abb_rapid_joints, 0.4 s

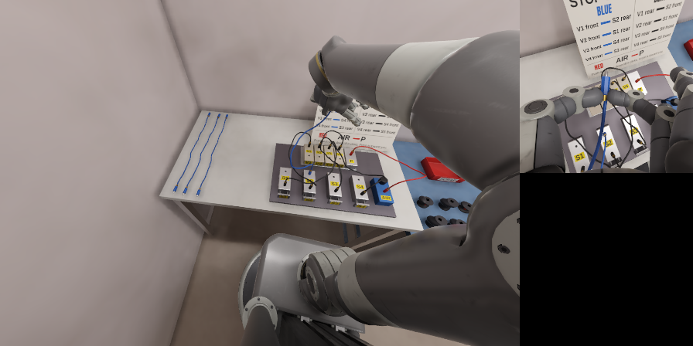R joints -22 -7 -5 118 -53 49 135, 589 32 1155, 61 -26 -75, -33 -94 7, 4, tips 0 -17 159, 30 96 176, 0 11 161, -30 95 175. Torso joints 689. Base. Head 13 57. Camera 8 172 1545, 53 12 -84, 22 -98 0
MoveAbsJ [-21.7,-6.9,-5.1,117.8,-53.4,49.2,135.5], vmax, fine, tool0;
g_MoveTo 4.4;
Set_thumb [0.0,-16.6,159.1];
Set_index [30.3,95.5,175.9];
Set_middle [0.0,11.1,161.0];
Set_ring [-30.3,95.5,175.2];
Set_torso [689.5];
Set_base [0.0,0.0,0.0];
Set_head [12.6,57.1];

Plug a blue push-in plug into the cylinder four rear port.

MoveAbsJ [-17.1,-9.5,-3.2,120.2,-65.8,62.4,144.9], vmax, fine, tool0;
g_MoveTo 0.0;
Set_thumb [0.0,2.4,146.0];
Set_index [30.3,95.6,175.8];
Set_middle [0.0,-17.7,140.0];
Set_ring [-30.3,95.2,175.3];
Set_base [-0.1,0.0,0.0];
